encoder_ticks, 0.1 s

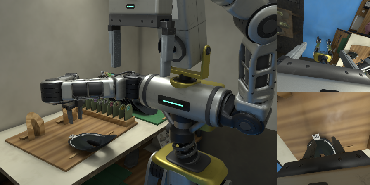R joints 91 32 96 111 90 84 -59, 76 -580 111, -1 2 -100, -99 -10 0, 52. L joints 157 5 -131 55 157 -111 37, 395 84 531, 0 0 -100, 0 -100 0, 110. Torso joints 458. Base. Camera 753 372 628, -74 -59 -31, -63 78 1
3085,2409,3144,3312,3076,3000,1380,52,3829,2110,556,2676,3840,785,2469,110,458,0,0,2048

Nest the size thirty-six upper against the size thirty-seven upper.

3074,2382,3185,3268,3064,2996,1446,52,3830,2111,556,2678,3840,785,2470,110,458,0,0,2048
